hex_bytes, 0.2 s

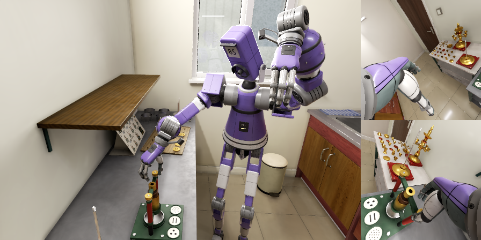R -117 569 760, 0 100 0, -80 0 -61, 46, tips 17 14 125, 24 74 125, 6 75 126, -10 40 66. L 270 163 588, 0 100 0, 39 0 92, 96, tips 15 12 123, 21 -106 124, 4 -106 125, -13 -107 122. Base. Camera 783, 0 38 93, 100 0 0

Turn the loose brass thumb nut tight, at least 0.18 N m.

7E78A08018008008009D780E8187F9800800800800800800800800800800800800800800800000800800800800800800800800800800800800800800800
